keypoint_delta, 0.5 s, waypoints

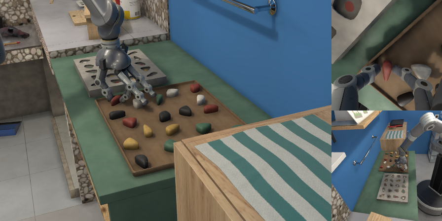R -200 598 1317, 0 100 0, 91 0 -42, 26, tips 0 -27 176, 30 125 157, 0 23 178, -30 125 157. Base. Camera 628, -2 45 89, 100 5 0

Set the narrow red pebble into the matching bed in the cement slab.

R500500500520500491480500509t500504500i500500500m500494499r500500500 B500500500
